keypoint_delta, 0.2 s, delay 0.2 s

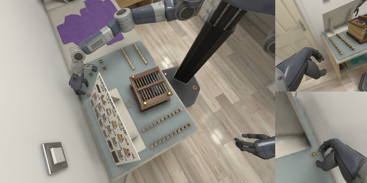R -335 738 275, 1 100 0, -39 0 -92, 30, tips 15 24 124, 24 70 125, 6 69 125, -10 40 66, -21 39 59. L 467 626 -13, -22 95 23, 86 8 50, 30, tips 14 -24 125, 23 -69 125, 6 -69 125, -10 -40 66, -21 -40 59. Base. Camera 813, -1 94 33, 100 1 0

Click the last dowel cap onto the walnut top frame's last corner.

R501513482500500505497500496t500500500i500500500m499500500r500500500l500500500 L500500500496500498504500503t500501500i500501500m500500500l500500500 B500500500
